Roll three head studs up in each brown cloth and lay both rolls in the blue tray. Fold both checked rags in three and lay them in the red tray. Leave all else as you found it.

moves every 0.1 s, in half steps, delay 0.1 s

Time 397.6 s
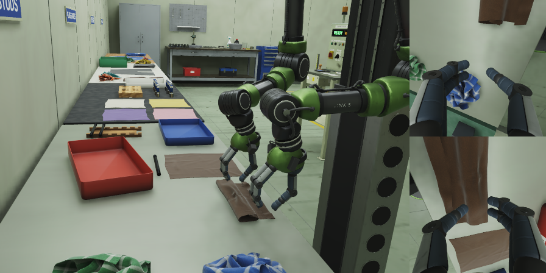C517 R526610510478598495406478475034t500474645i512525647m488525647e576530572 L539600447469595495593531522031t500524646i512477646m488477646e624524456

R541514549506504483500 L509534594508502482500
R539512542505504485500 L515532587506502481500
R532510536502504486500 L522530579504502480500
R528508530502504488500 L525528571502502482500
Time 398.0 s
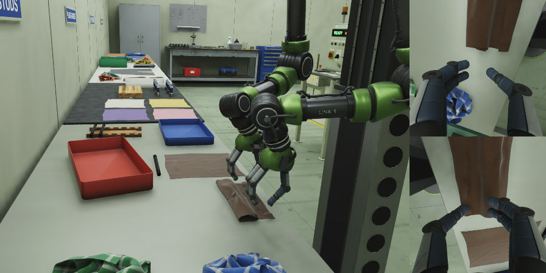C517 R533613518488599498404488476034t500474645i512525647m488525647e579529574 L540606462478597499595522522031t500524646i512477646m488477646e618526448

R520506521501502490500 L527528559502502482500
R516506516501502492500 L524528550501502484500
R510506509500502494500 L521528539501500485500
R506508508499502496500 L515526530501500485500
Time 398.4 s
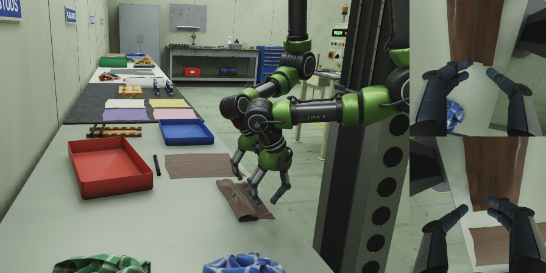C517 R537614522494600499403494478034t500474645i512525647m488525647e581528575 L544610472487599499597513521031t500524646i512477646m488477646e613528445

R504510506499500496500 L510526522500500487500
R503514505500500494500 L506526515499500489500
R503516503500500494500 L504526508499500489500
R501520503502500494500 L503524503499500491500
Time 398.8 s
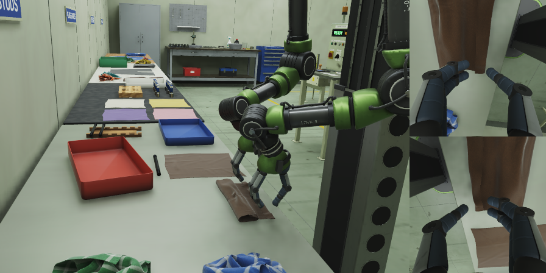C517 R537615523497600499402496478034t500474645i512525647m488525647e581528574 L546614476494600499598506521031t500524646i512477646m488477646e608529445

R500520500502500494500 L502524501501500492500
R499522497502500494500 L500524500503500492500
R499518496502500494500 L500522500
R497514495 L499516497504500495500
